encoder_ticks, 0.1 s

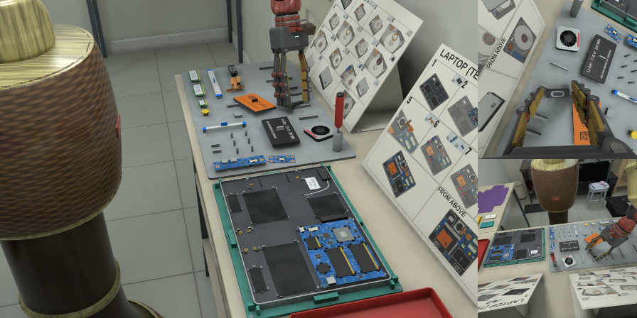R joints -28 51 31 66 -29 45 -70, 628 213 889, 4 -37 -93, -85 -49 16, 64. Torso joints 412. Camera 384 -1005 1539, 6 82 -56, 99 -10 -5
1728,2624,2397,2800,1716,2555,1248,64,412

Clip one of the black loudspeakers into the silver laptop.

1728,2624,2397,2800,1716,2555,1249,48,412
